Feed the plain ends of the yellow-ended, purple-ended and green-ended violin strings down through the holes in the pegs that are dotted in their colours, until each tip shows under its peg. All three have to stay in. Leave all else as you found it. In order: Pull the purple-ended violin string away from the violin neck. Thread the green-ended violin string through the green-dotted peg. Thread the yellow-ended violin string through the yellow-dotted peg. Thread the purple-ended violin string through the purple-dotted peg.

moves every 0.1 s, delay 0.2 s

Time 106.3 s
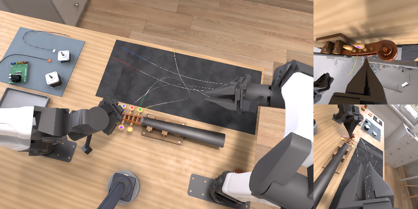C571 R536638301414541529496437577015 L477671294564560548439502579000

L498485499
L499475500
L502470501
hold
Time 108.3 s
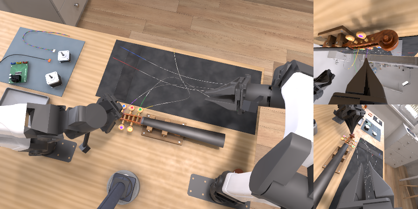C571 R536638301414541529496437577015 L478666294564560548440501580000

hold
hold
L498506501501501502500
L498506500
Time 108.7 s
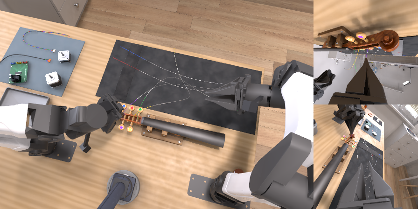C571 R536638301414541529496437577015 L478666294565559548440501580000

hold
hold
hold
L500505500500500501500
L501506499499500501500
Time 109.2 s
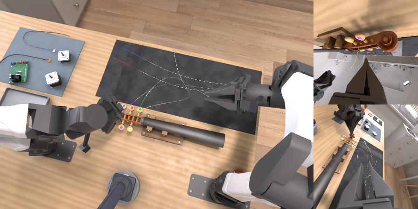C571 R536638301414541529496437577015 L478667294564560548440500580000

L500508499499499502500
L500508499499500502500
L499508500
L499508499500500501500
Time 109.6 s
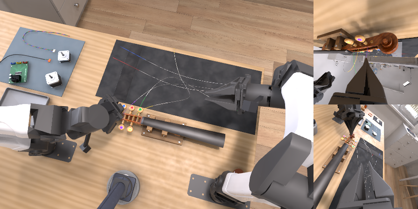C571 R536638301414541529496437577015 L478668294563561548440500580000

L499510499
L498510500
L498510500500500501500
L499510500
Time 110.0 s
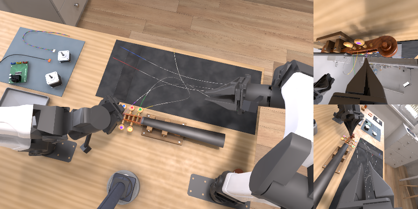C571 R536638301414541529496437577015 L478670294563562548440499580000

hold
L499505500
hold
hold
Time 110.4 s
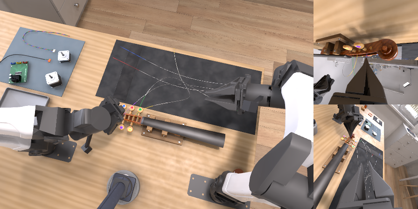C571 R536638301414541529496437577015 L478671294563561548440499580000

L498505500500500501514
hold
hold
hold
L497503499
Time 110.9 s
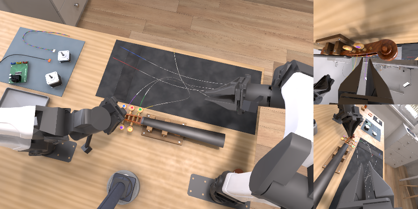C571 R536638301414541529496437577015 L478672294563561548440499580014

L492495496
L486485493
L479471490
L475461490500500499512
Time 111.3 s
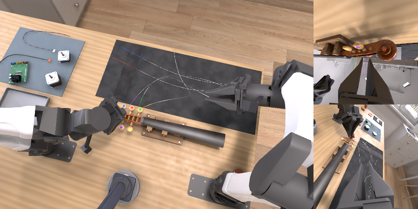C571 R536638301414541529496437577015 L477672294563562548440499580014

L472460494
L471466498500499498535
L472472500
L476476499500499499528
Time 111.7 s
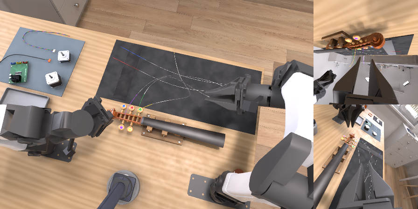C571 R536638301414541529496437577015 L467661290562563547441498581026

L481481500
L485484501
L490489502
hold
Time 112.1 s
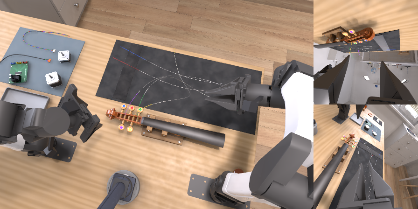C571 R536638301414541529496437577015 L458653289561563547440499580075

hold
hold
hold
hold
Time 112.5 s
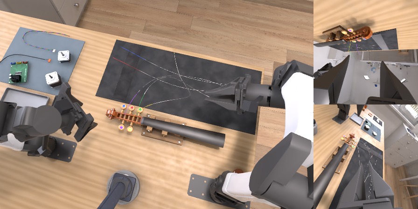C571 R536638301414541529496437577015 L455651290561563547440499580075

hold
hold
hold
hold
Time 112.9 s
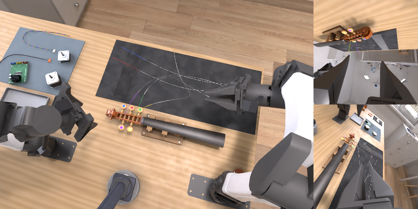C571 R536638301414541529496437577015 L455651290561563547440499580075

hold
hold
hold
hold
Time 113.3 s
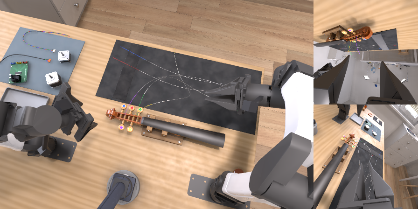C571 R536638301414541529496437577015 L455651290561563547440499580075

hold
hold
hold
hold
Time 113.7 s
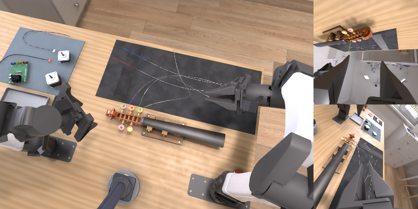C571 R536638301414541529496437577015 L455651290561563547440499580075

hold
R498498499501500501540
R498498499501500501540
R499498499501500501540
R499498499501500501531
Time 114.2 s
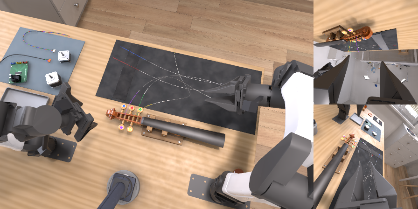C571 R536638301413541529496436577033 L455651290561563547440499580075

hold
R498498499500500501500
hold
hold
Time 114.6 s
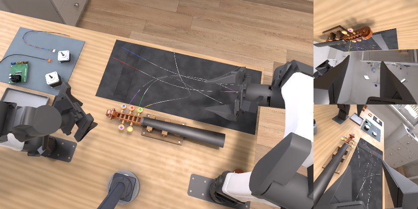C571 R536638301413541529496436577074 L455651290561563547440499580075

hold
hold
hold
hold
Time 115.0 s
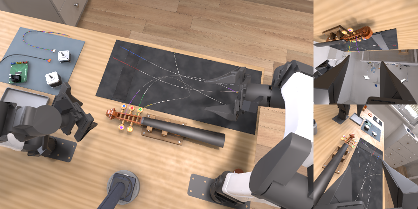C571 R536638301413541529496436577074 L455651290562563547440499580075

hold
hold
hold
hold
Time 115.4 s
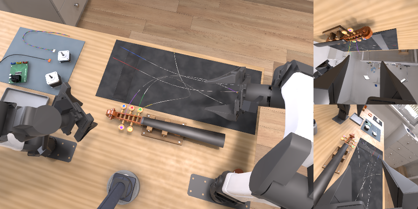C571 R536638301413541529496436577074 L455651290562563547440499580075

done
